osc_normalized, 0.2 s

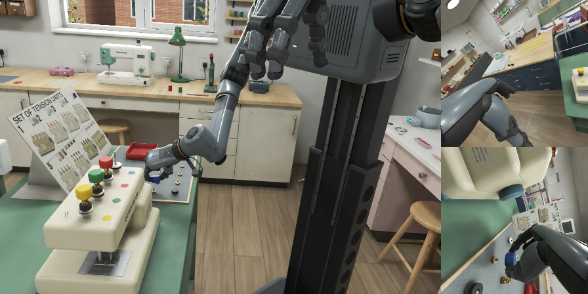R 410 -333 74, -14 -52 -84, 89 -44 12, 12, tips 16 26 124, 25 65 125, 6 45 64, -14 42 56. L 549 258 541, 0 0 -100, -100 0 0, 96, tips 17 13 122, 29 -106 123, 6 -107 125, -18 -107 121. Camera 858 515 597, -59 -70 -40, -78 62 6

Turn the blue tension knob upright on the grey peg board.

[-0.022, -0.096, 0.005, 0.164, -0.057, -0.132, 1.00, 0.000, 0.000, 0.000, 0.000, 0.000, 0.000, 0.000, 0.000, 0.000, 0.000, 0.000, 0.000, 0.000, 0.000, 0.000, 0.000, 0.000, 0.000, -1.00, 0.000, 0.000, 0.000, 0.000, 0.000, 0.000, 0.000, 0.000, 0.000, 0.000, 0.000, 0.000]
